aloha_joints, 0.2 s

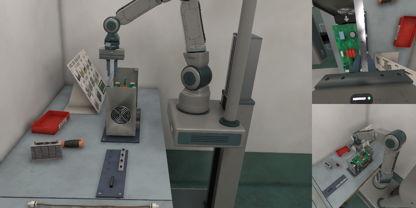R joints 44 9 41 118 -6 56 -89, 451 -38 258, 0 1 -100, 100 0 0, 18. Torso joints 505. Base. Camera 320 1250 639, -6 -92 -38, -100 4 6
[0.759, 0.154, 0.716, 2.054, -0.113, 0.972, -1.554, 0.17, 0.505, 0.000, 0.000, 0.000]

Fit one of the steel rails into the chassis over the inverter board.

[0.760, 0.153, 0.715, 2.058, -0.113, 0.969, -1.556, 0.12, 0.505, 0.000, 0.000, 0.000]
